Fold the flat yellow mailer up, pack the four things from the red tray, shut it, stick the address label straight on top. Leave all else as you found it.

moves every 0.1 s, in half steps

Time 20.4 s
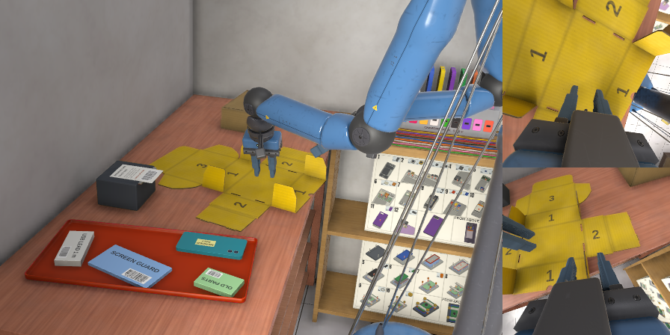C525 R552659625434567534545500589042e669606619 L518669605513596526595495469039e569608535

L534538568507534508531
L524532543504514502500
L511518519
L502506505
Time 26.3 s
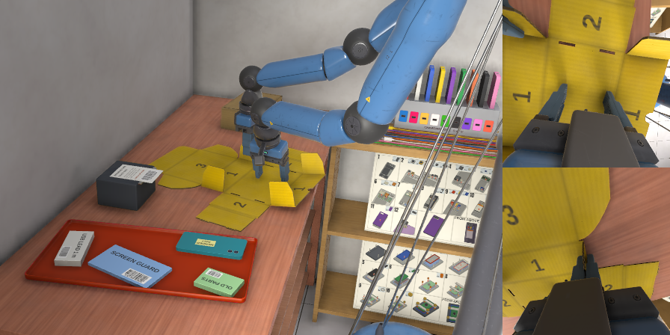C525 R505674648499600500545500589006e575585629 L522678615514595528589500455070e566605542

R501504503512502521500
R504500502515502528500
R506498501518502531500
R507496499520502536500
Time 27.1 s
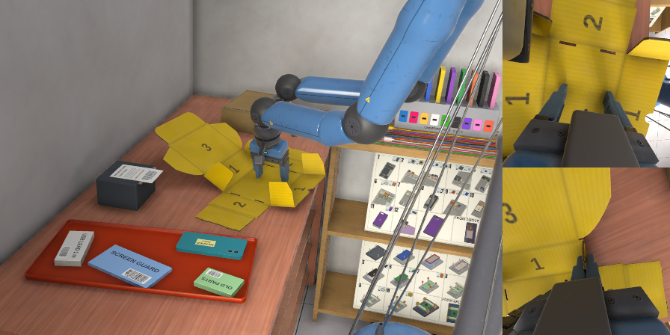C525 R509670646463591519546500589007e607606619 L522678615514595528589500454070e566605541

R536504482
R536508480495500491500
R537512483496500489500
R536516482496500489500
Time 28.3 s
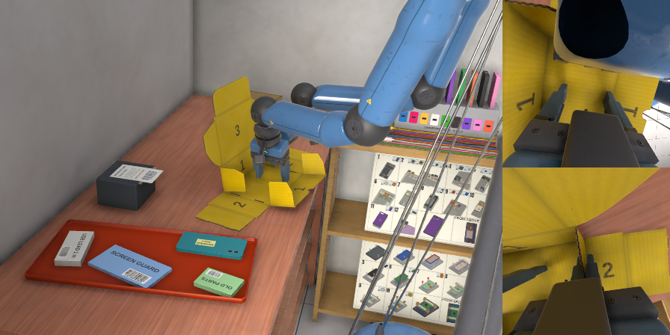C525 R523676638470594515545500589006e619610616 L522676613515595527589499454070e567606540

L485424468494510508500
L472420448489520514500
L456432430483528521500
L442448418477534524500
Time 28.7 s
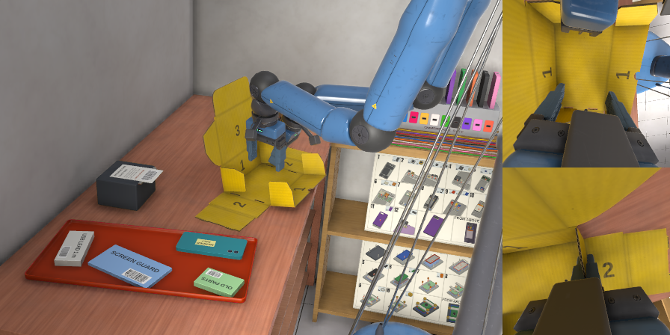C525 R523676638470594515545500589006e619610616 L515659600505599516580505440079e569608536

L437470411477534524500
L436492408481530522500
L452522430487520514500
L472548462492510507500
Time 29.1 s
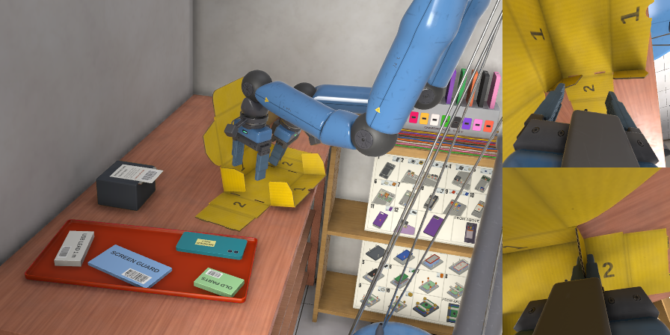C525 R523676638470594515545500589006e619610616 L504660584494600504566507425079e569608532

L488546483
R505516498498500495500 L495524496
R505514498 L500522496
R504512500496500494536
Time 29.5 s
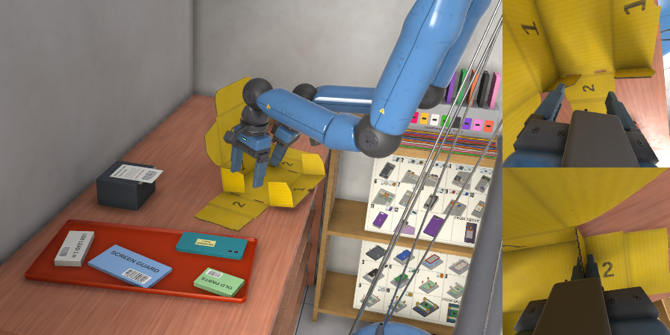C525 R524677638470594515545500589006e619609616 L503663582492600505565510425079e570609531

R502512501 L498520499
hold
hold
hold
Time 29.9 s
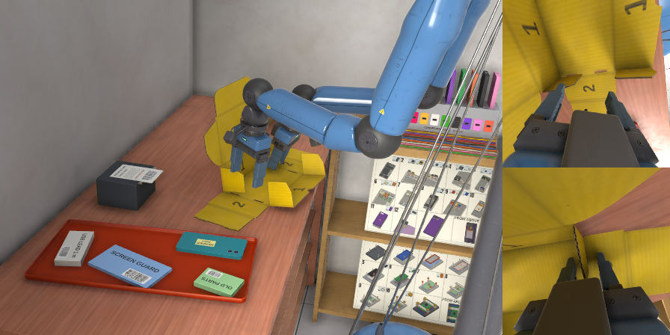C525 R525678638472595514545500589042e618609617 L503663583491599506565510425079e571609531

R497502501501500498500
hold
R496500500
R497496501
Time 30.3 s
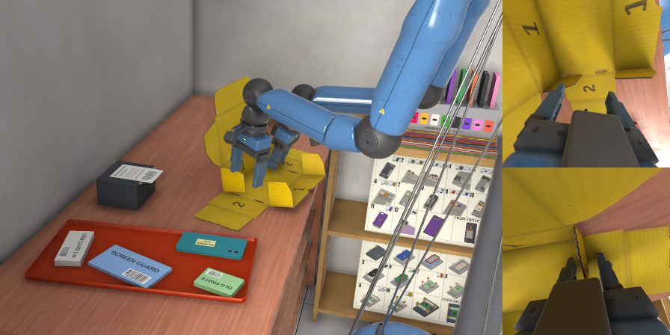C525 R524677638472595514545500589042e618609617 L503663583491599506565510425079e571609531

R497474501501500503500
R496444500503500504500
R495416502507500512500
R496400505513500524500
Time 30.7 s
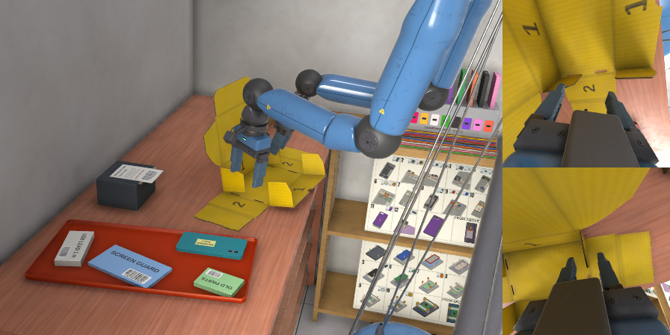C525 R524663638465592518545500589042e622610616 L503663583491599506565510425079e571609531

R516416494517500533500
R548446479519500538500
R574476463519500538500
R585494453518500536500
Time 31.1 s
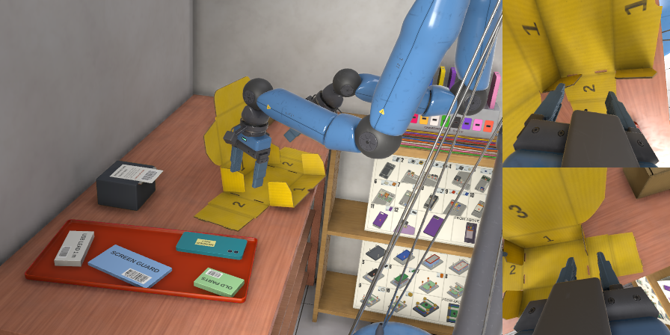C525 R537652632442576530546500589042e646611613 L503663583491599506565510425079e571609531

R577514455514500527500
R562528464508500515500
R537530478504500506500
R512522493501500503500
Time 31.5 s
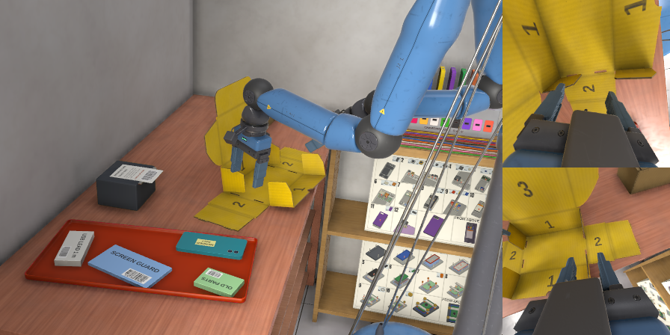C525 R549656626434567534546500589042e665607617 L503663583491599506565510425079e571609531

R498512499
R496506500
hold
hold
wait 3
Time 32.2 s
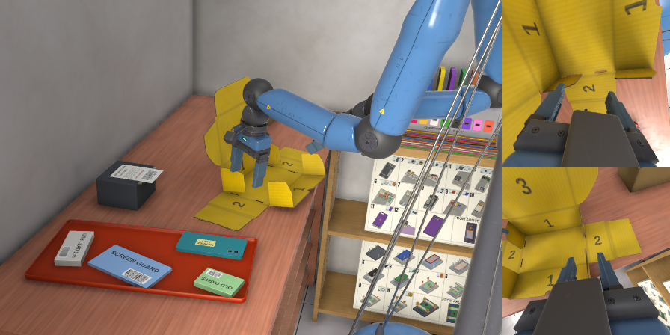C525 R549657626434567534546500589042e666607618 L503663583491599506565510425079e571609531

R491504500
hold
hold
hold
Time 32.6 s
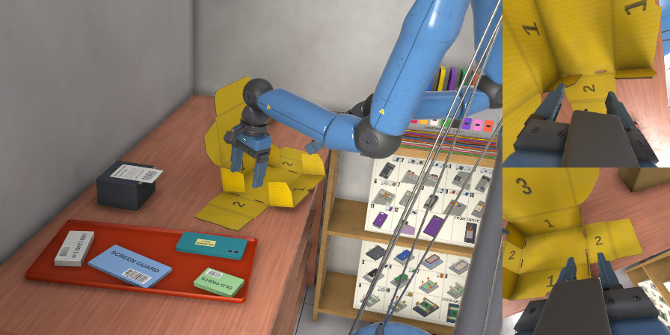C525 R549657625434567534546500589042e665607618 L503663583491599506565510425079e571609531

R495530502501500503500 L500520496494498495487
R492558503504502506478 L502522496
R490566502505502507500 L504522495
R491558500504502506460 L506522496
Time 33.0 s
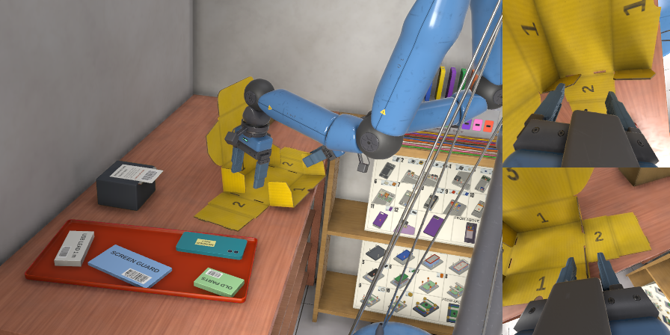C525 R548669626431563537547499588038e663608618 L504663582491599506565510425073e572609530

R494536499502500505460 L504522497
R496512500499500502469
R500502500 L502514496495500496500
hold
R499502502501500498500
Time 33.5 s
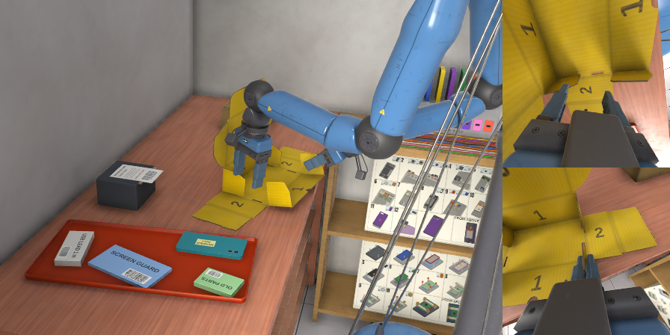C525 R547671625430561537547500588006e661608618 L504664582492600505565509425066e571609530

R498502504500500496500
R495500506492500480500 L504516497
R489498508484502465500
R487500509478502458500 L504516495
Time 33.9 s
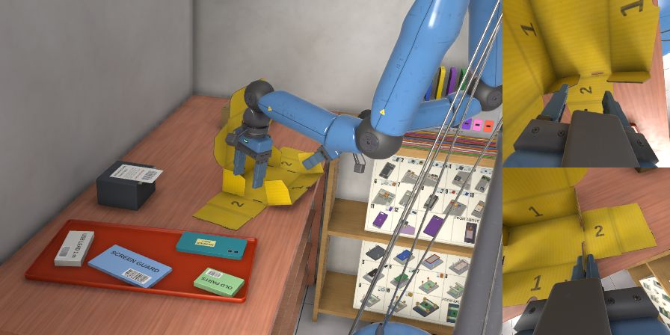C525 R546671626437569534547500588006e658609616 L504664583492600505565509425066e572609530

R485502508476502457500
R485504508478502458500
R485506508478502458500
R485508508476502457500
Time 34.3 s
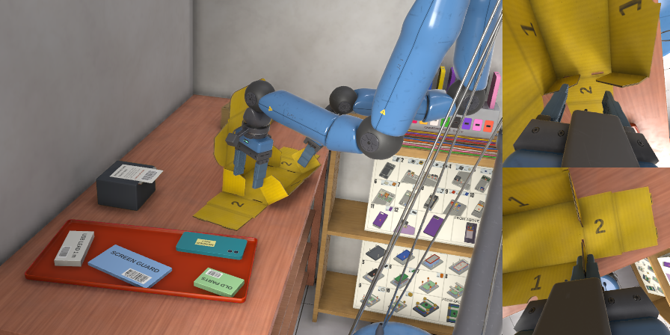C525 R543671628466592518547500588006e643611613 L504664583491599505565510425066e572609530

R485508508476502457500
R485512508478500458500
R486514506478500458500 L504516497495500493500
R488516507478502458500 L504512497491502487500
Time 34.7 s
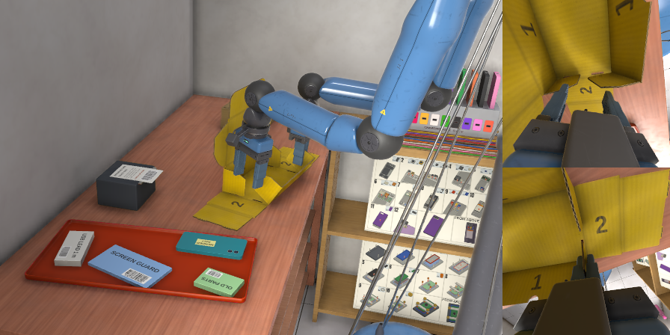C525 R541672629497600501547500588006e621610616 L504664583491599505566510425066e572609530

R488518507479502461500 L504510497486502478500
R482520509486500473500 L504508497485500472500
R480524510495500487500 L504508497483496472500
R481526511499502497500 L508510502486480480500
